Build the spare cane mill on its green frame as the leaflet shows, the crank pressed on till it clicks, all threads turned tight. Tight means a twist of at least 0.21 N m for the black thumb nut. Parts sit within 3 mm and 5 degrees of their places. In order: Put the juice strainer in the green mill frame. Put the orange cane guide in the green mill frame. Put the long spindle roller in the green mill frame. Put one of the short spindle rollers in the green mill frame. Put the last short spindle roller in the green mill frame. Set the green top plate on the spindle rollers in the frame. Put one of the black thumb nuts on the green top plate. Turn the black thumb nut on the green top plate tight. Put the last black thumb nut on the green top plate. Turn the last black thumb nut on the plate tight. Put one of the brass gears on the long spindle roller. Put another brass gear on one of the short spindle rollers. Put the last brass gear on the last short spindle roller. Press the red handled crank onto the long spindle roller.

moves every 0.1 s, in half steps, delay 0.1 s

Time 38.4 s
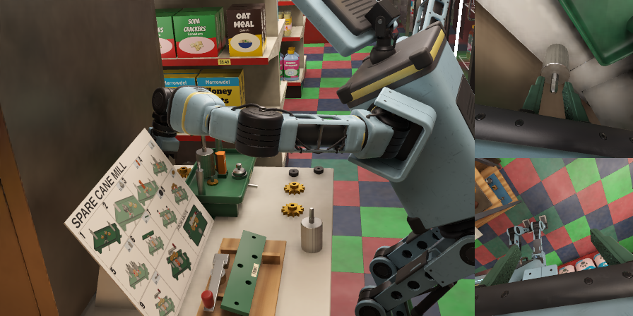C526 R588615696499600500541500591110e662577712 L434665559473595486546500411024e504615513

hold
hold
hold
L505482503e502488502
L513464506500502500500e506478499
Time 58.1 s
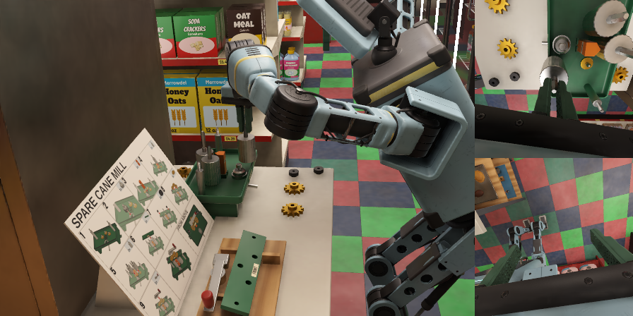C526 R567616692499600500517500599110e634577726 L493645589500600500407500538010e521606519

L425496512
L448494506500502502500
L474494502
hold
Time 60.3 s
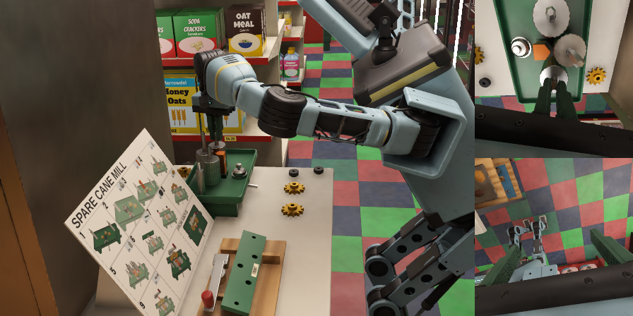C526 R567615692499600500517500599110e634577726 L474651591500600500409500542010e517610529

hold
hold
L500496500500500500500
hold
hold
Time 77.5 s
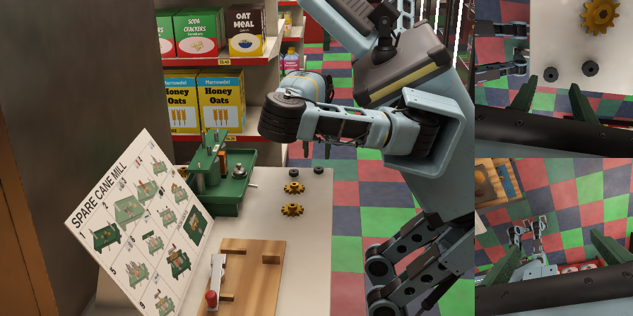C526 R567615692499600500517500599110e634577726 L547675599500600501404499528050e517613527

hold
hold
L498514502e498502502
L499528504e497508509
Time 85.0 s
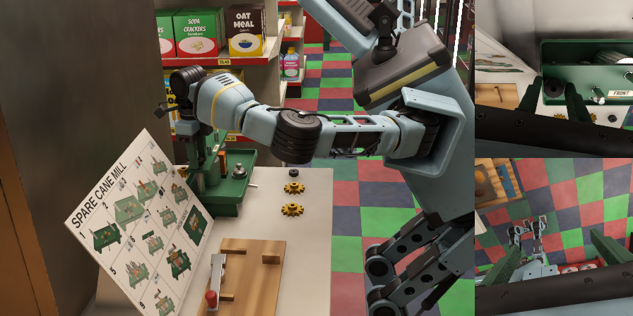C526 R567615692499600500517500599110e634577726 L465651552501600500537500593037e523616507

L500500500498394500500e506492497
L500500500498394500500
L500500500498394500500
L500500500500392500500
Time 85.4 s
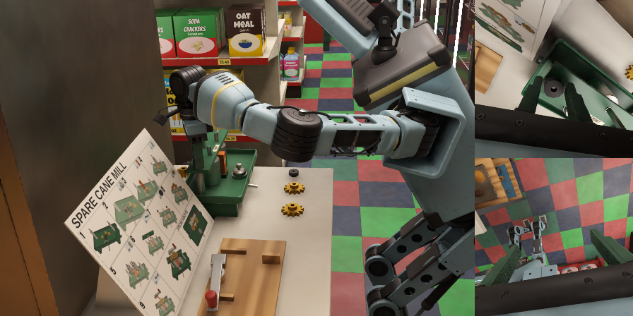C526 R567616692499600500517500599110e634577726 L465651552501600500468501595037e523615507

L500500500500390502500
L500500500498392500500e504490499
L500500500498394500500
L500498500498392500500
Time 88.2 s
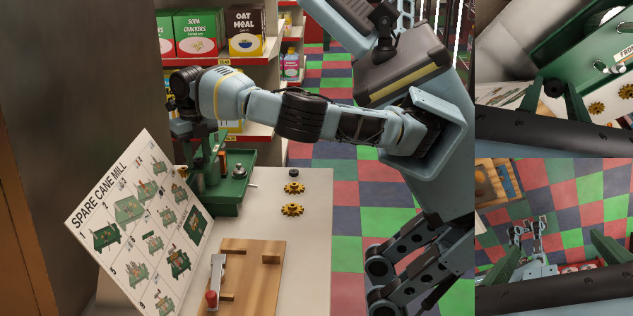C526 R567615692499600500517500599110e634577726 L465651552501600500586499552030e526605507

hold
hold
L500500500500500500490
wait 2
L500500500500546500500
L500500500502590500500
L500500500502606500500
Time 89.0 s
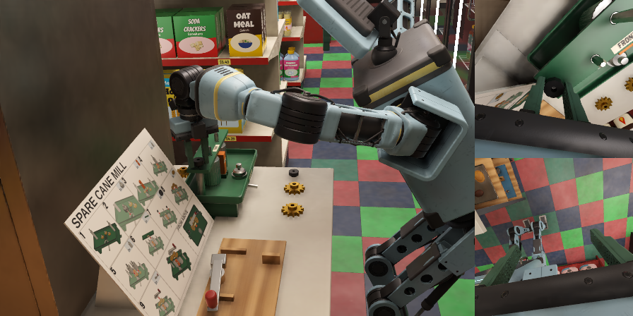C526 R567615692499600500517500599110e634577726 L465651552501600500595499531029e526606507

L500500500502608500500
L500500500502610500500
L500500500502608498500e498504500
L500500500502608498500
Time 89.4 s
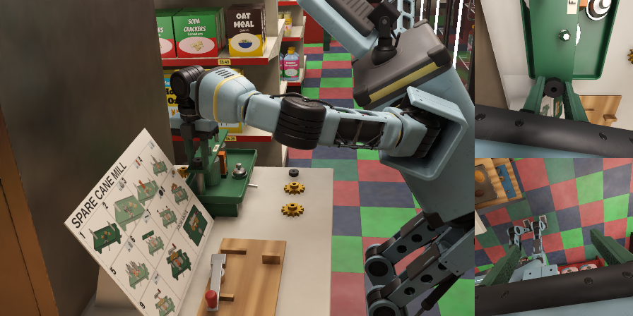C526 R567615692499600500517500599110e634577726 L465651552500600499588499453029e525608507

L500500500502608498500
L500500500502608498500
L500500500502608498500
L500498500502608498500
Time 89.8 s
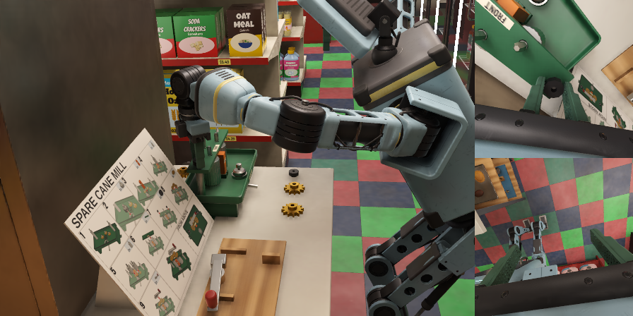C526 R567616692499600500517500599110e634577726 L465651552500600500518500402029e525610506

L500498500502608498500e498502502
L500498500502608498500
L500498502502610498500
L500498502502608498500
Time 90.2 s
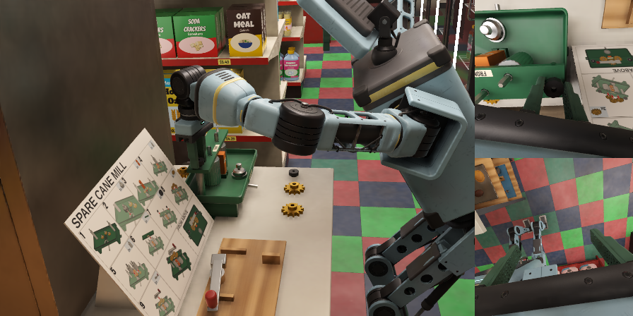C526 R567616692499600500517500599110e634577726 L465651552500600499450500414029e525611506

L500498500502608498500
L500498500501608496500
L500498500501610496500e500500502
L500498502501608496500
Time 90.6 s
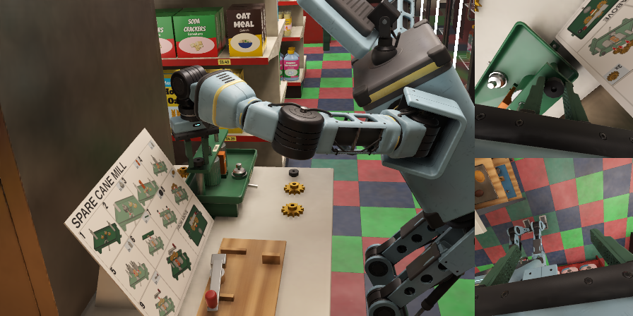C526 R567615692499600500517500599110e634577726 L465651552500600499403500477029e524613506

L500498502501608496500
L500498502501608496500
L500498500501608496500
L500498500501608496500
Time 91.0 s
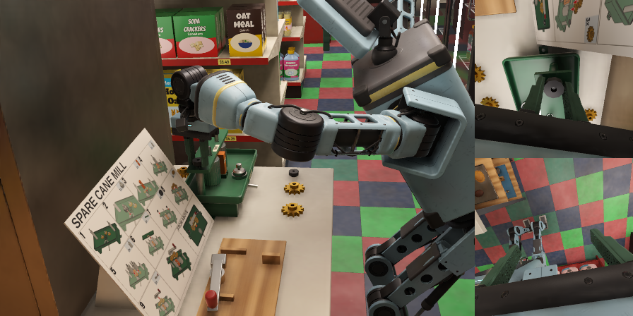C526 R567615692499600500517500599110e634577726 L465651552499600500416500555029e524614506

L500498500501608496500e499500504
L500498502499610496500
L500498502500608498500
L500498502500608498500
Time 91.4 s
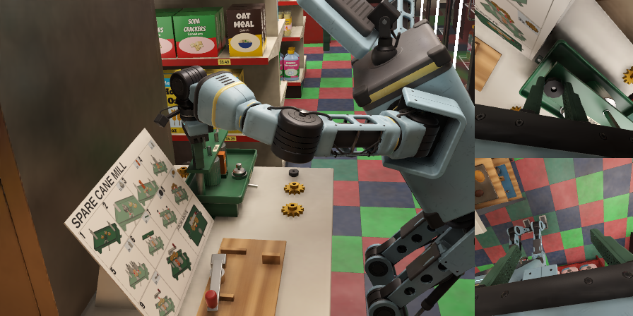C526 R567616692499600500517500599110e634577726 L465651552500600500482500598029e524615506

L500498500500600498510
L500498500500564498508
L500500500500522498500
hold
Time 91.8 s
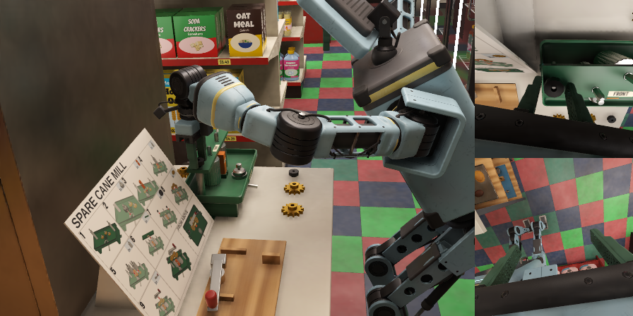C526 R567615692499600500517500599110e634577726 L465651552501600500539500592037e523616507

L502500500500492500500
L502500502500454500500
L500500500498414500500e504488499
L500500500498396500500
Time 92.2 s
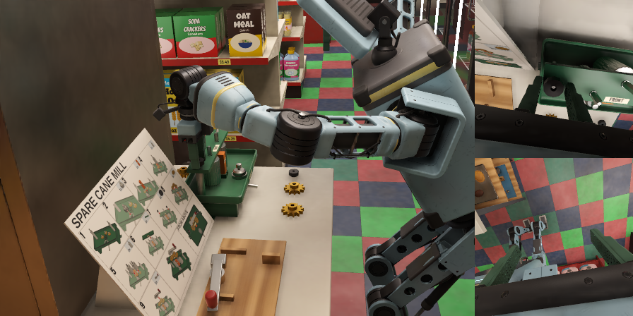C526 R567615692499600500517500599110e634577726 L465651552501600500517499598037e523616507

L500498500498392500500
L500500500500392500500
L500500500500392500500
L500500500498392500500
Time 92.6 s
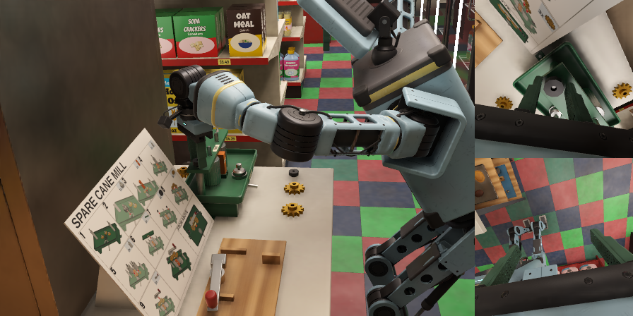C526 R567616692499600500517500599110e634577726 L465651552501600500441501581037e523615507

L500500500498394500500
L500500500498392500500e504488499
L500500500498392500500
L500500500498392502500
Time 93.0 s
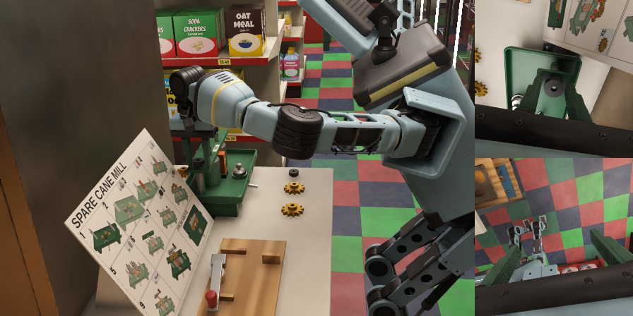C526 R567615692499600500517500599110e634577726 L465651552501600500401501513037e524613507

L500502500498394502500
L500500500500394500500
L500498500500392500500
L500498500498392500500e502488502
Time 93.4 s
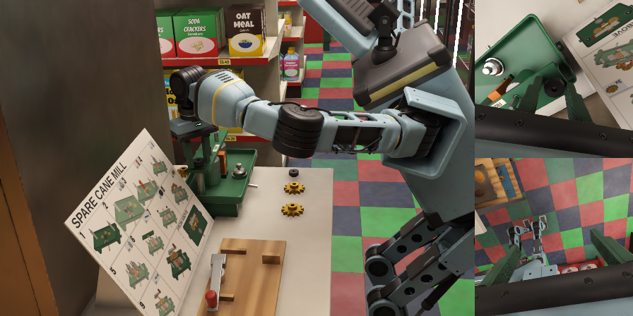C526 R567616692499600500517500599110e634577726 L465651552501600500422501438037e524613507

L500500500498392500500
L500500500498392500500
L500502500498392500500
L500500500498394500500
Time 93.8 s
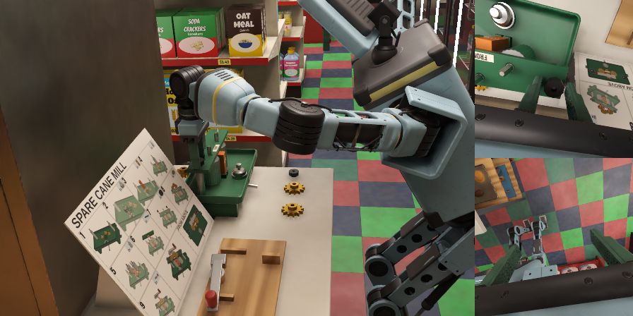C526 R567616692499600500517500599110e634577726 L465651552501600500491500400037e524611507

L500500500498392500500e504488501
L500500500498392500500
L500500500498392500500
L500500500498392502500
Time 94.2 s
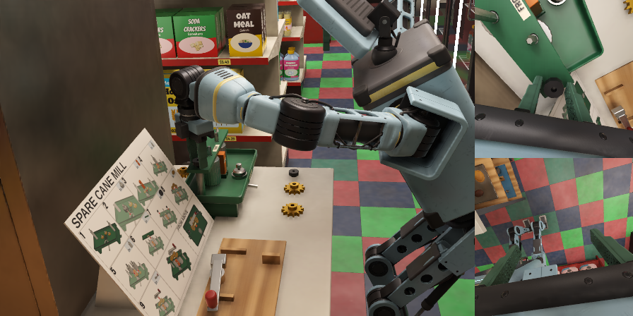C526 R567616692499600500517500599110e634577726 L465651552502600500566499425037e525609507

L500500500500392502500
L500500500500392500500e504488501
L500500500498392498500
L500498500498392500500
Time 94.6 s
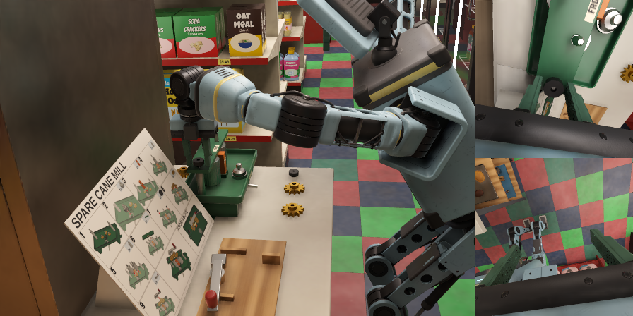C526 R567616692499600500517500599110e634577726 L465651552501600500600499506037e526607507

L500500500500400500500
L500500498500436500500
hold
hold
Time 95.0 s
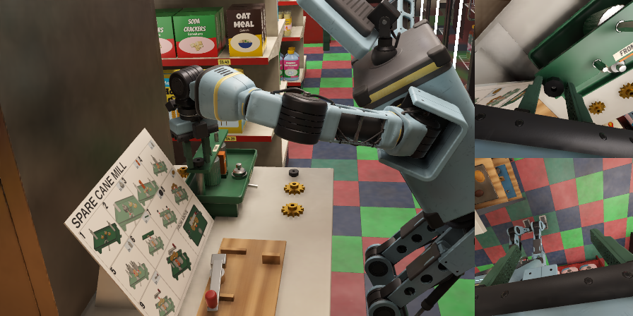C526 R567615692499600500517500599110e634577726 L465651552501600500586499552037e526606507

L500500502500500500486
hold
hold
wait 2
L500500500500502500490
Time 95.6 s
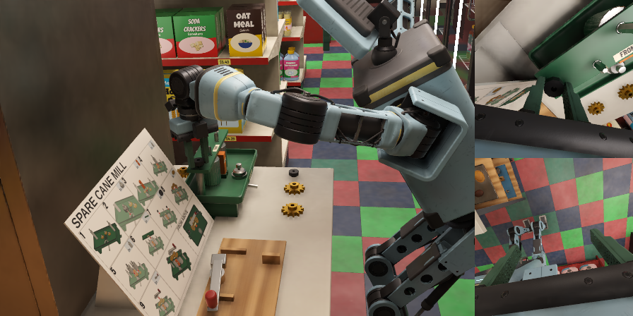C526 R567615692499600500517500599110e634577726 L465651552501600500585499552029e526606507

hold
L500500500500500500500
hold
L500500500500506500500
L500500500500544500500
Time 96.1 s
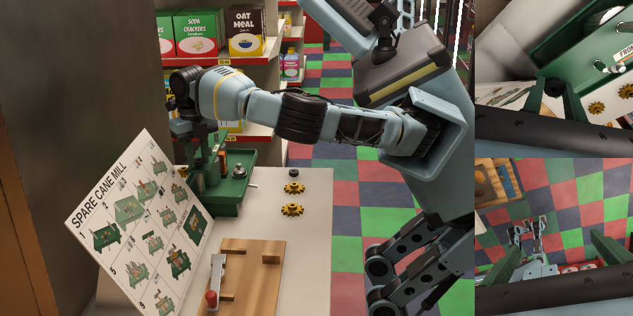C526 R567615692499600500517500599110e634577726 L465651552501600500586499551029e526606507

L500500500500586500500
L500500500502604500500
L500500500502606500500e498506498
L500500500502608500500
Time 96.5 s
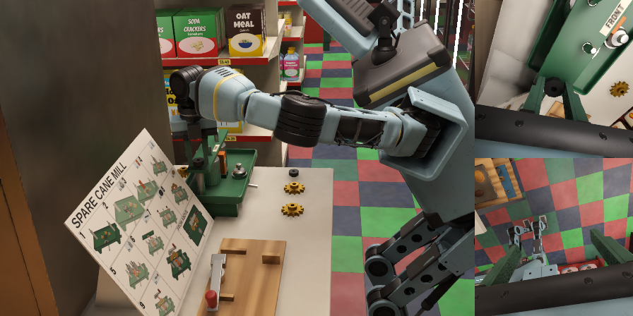C526 R567615692499600500517500599110e634577726 L465651552501600500600499491029e525608507

L500500500502608500500
L500500500502608498500
L500500500502606498500e498506500
L500500500504606497500
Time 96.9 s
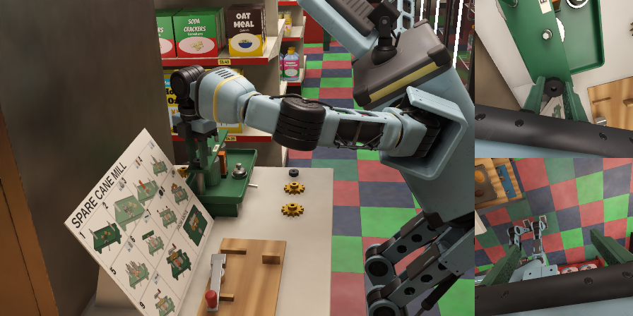C526 R567616692499600500517500599110e634577726 L465651552500600499570499428029e525609507

L500500500502608498500
L500500500502608498500
L500500500502610498500
L500500500502608498500e500502500
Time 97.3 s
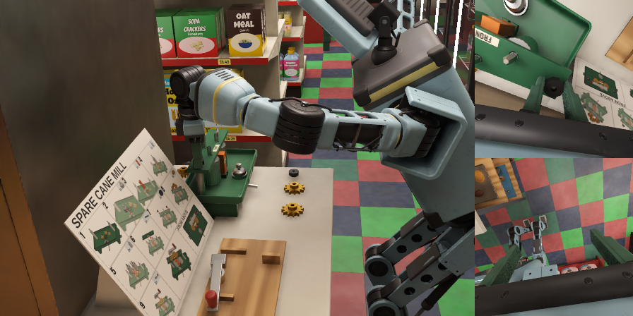C526 R567615692499600500517500599110e634577726 L465651552501600499497499400029e524611507

L500500500502606498500
L500500502504606497500
L500500502504608497500
L500500500504610497500
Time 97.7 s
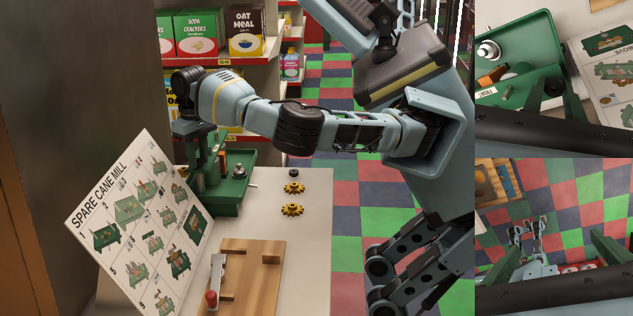C526 R567615692499600500517500599110e634577726 L465651552500600499426499432029e524612506

L500500500503610495500
L500500502501608496500e499500504
L500498502501606496500
L500498502501608496500
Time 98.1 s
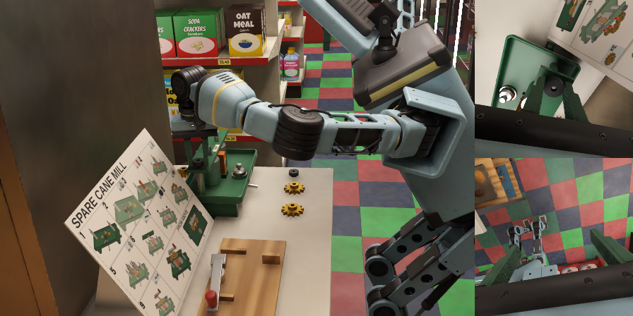C526 R567616692499600500517500599110e634577726 L465651552500600500400500507029e524613506

L500498500501608496500
L500498500501608496500
L500498500499608496500
L500498502500608498500e499498504
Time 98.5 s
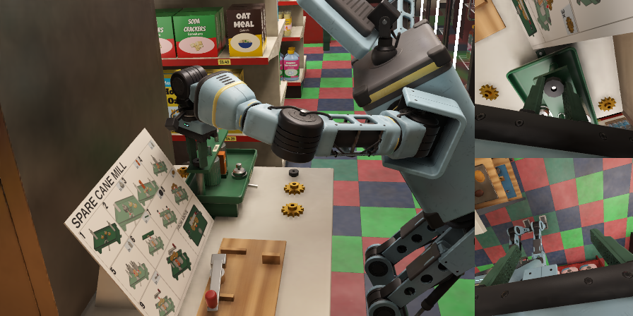C526 R567615692499600500517500599110e634577726 L465651552500600500436500577029e524615506

L500498502500610498500
L500498500500608498500
L500498500500602498510
L500498500500562498508
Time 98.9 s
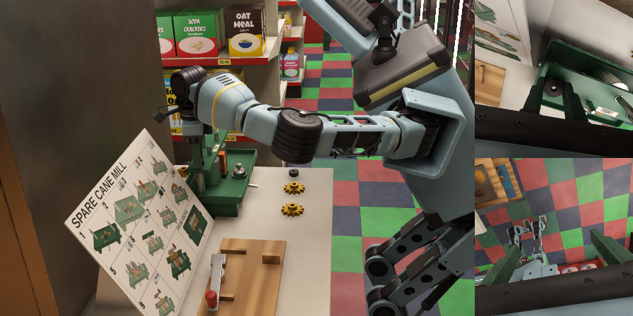C526 R567615692499600500517500599110e634577726 L465651552500600500512500599029e523616506

L500498500500522498500
hold
L502502500500492500500
L502502500500456500500
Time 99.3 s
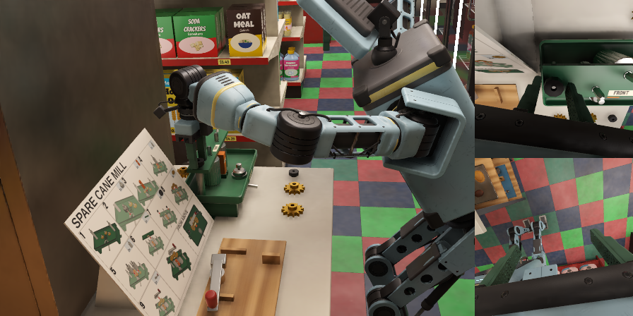C526 R567615692499600500517500599110e634577726 L465651552501600500539499592037e523616507

L500500500498416500500
L500500500498396500500e500490502
L500500500498392500500
L500500500500392500500
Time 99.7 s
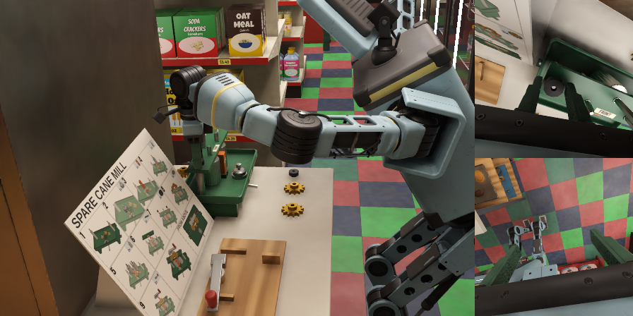C526 R567615692499600500517500599110e634577726 L465651552501600500488500599037e523615507

L500500500500392500500
L500500500500392500500
L500500500498392500500e504490499
L500500500498394500500
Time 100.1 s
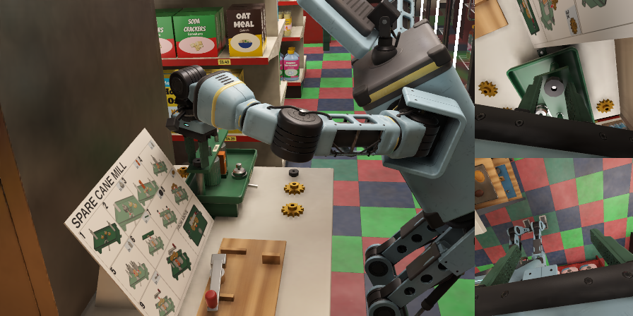C526 R567616692499600500517500599110e634577726 L465651552501600500419501559037e523615507

L500498502498392500500
L500500500498392500500
L500500500498392500500
L500500500500392502500e504488497
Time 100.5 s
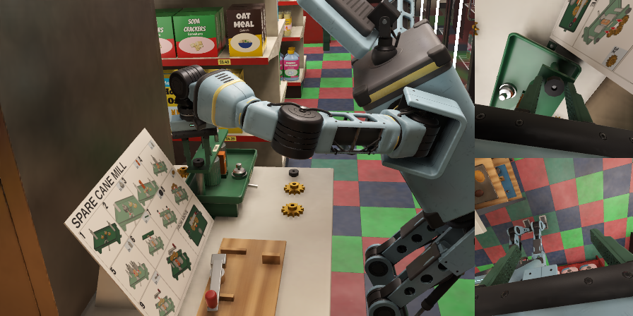C526 R567616692499600500517500599110e634577726 L465651552501600500401501484037e524613507

L500500500498392502500
L500498500498392500500
L500502500500392500500
L500500500500392500500
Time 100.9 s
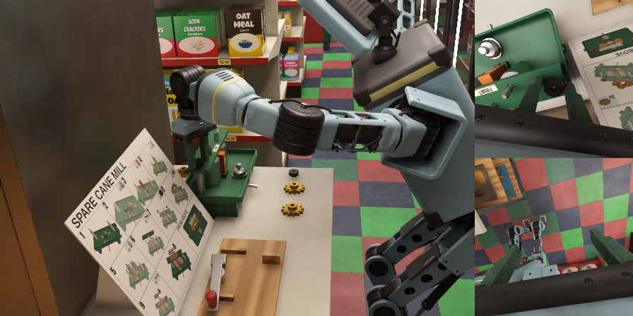C526 R567615692499600500517500599110e634577726 L465651552501600500444500417037e524611507

L500500500498392500500
L500500500498390500500e502490502
L500500500498392500500
L500498500498392500500
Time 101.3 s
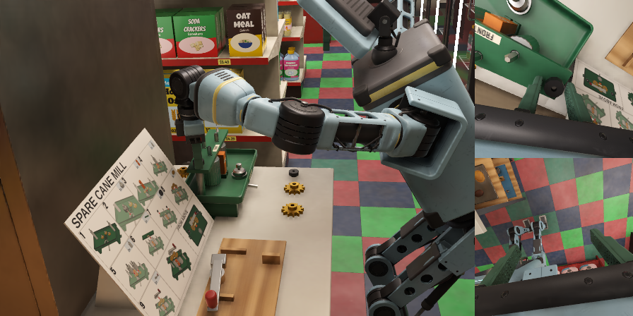C526 R567616692499600500517500599110e634577726 L465651552501600500521500402037e525610507

L500500500498392500500
L500500500498394500500e504488501
L500500500498394500500
L500500500500392500500
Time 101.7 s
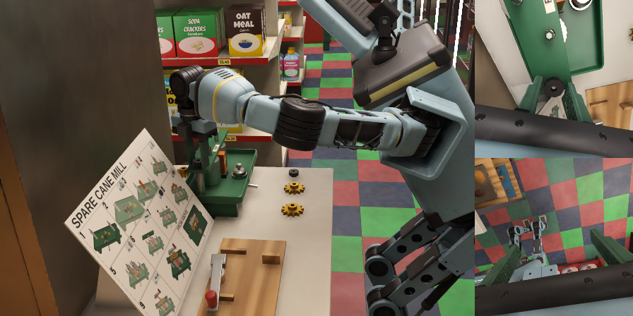C526 R567616692499600500517500599110e634577726 L465651552501600500585499448037e525608507

L500500500500392500500
L500500498498392500500
L500500500498400500500
L500500500498436500500e504490501
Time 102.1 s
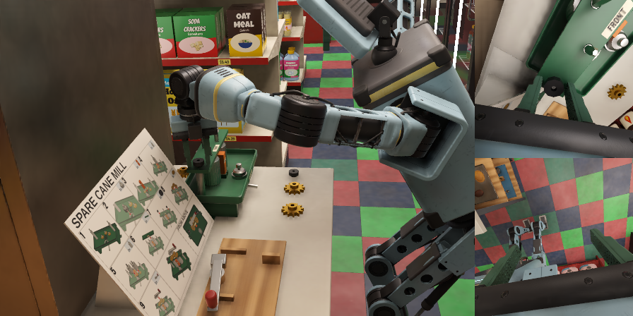C526 R567615692499600500517500599110e634577726 L465651552501600500597499526037e526607507

hold
L500500500
L500500500500500500486
hold
